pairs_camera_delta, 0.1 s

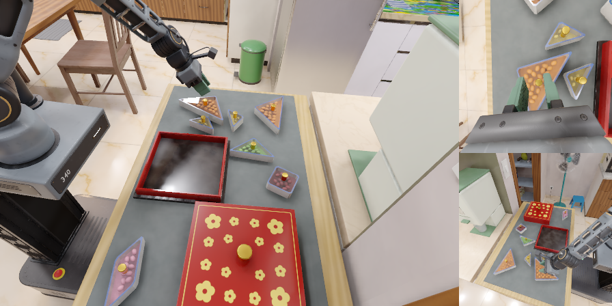R -87 -226 848, 51 53 67, 9 75 -66, 30. Camera 599, 5 -66 -75

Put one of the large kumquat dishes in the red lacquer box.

position x=+3 y=+8 z=+1 rotation rx=-0.1 ry=+0.6 rz=+0.5
